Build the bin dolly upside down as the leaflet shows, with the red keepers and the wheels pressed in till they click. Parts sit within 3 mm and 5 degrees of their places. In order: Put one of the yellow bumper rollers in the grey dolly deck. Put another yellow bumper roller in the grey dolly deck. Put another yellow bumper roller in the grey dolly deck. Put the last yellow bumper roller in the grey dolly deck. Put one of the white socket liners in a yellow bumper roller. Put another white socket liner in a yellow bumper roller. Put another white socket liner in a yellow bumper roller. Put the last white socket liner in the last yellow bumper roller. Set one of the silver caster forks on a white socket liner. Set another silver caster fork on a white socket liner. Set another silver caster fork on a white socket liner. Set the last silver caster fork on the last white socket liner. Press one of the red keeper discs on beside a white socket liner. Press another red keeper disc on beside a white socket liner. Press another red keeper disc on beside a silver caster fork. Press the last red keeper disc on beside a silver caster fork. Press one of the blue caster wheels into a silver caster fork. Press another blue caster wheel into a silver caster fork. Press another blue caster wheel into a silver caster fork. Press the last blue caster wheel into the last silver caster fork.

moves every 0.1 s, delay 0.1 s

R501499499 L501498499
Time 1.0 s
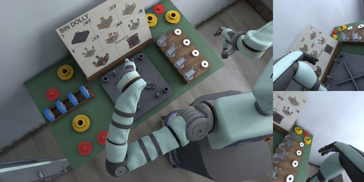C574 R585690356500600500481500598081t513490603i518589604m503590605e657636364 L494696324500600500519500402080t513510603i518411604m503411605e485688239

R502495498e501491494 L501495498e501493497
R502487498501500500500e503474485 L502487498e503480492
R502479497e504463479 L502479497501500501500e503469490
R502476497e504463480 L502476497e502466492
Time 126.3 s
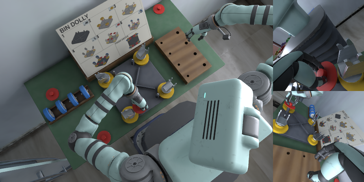C574 R570723381500600499400500501035t513516604i520563605m506564605e651647352 L503745302500600500416500554014t512474604i520447605m505447604e444707258

L498499498
R499498498
hold
hold
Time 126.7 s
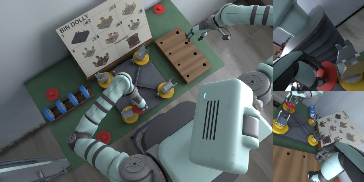C574 R569723381500600499400500501035t513516604i520563605m506564605e651647352 L503745302501600500416501554014t512474604i520447605m505447604e444707257

L500500500499501502500
L500501500498501503500
L500502500
L500503499
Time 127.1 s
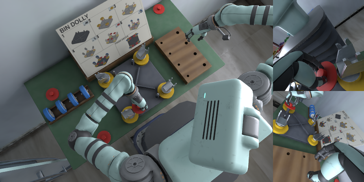C574 R569723381500600499400500501035t513516604i520563605m506564605e651647352 L503746302498600498416499554014t512474604i520447605m505447604e444706259

L500503498e504506498
L500503498
hold
Lt500484494
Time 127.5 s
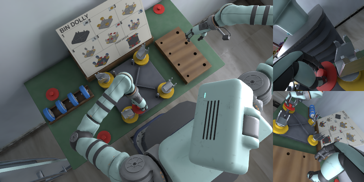C574 R569723381500600499400500501035t513516604i520563605m506564605e651647352 L503748302498600498416499554014t512474604i520447605m505447604e446708258

hold
hold
L499504499
L499508499501500499500
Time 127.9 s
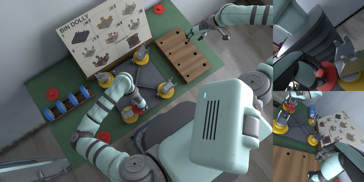C574 R569723381500600499400500501035t513516604i520563605m506564605e651647352 L503748302498600498416499554014t511474604i520447605m505447605e446708258

L500508499
L500511499
L499512499t503483495i499508498
L499512500
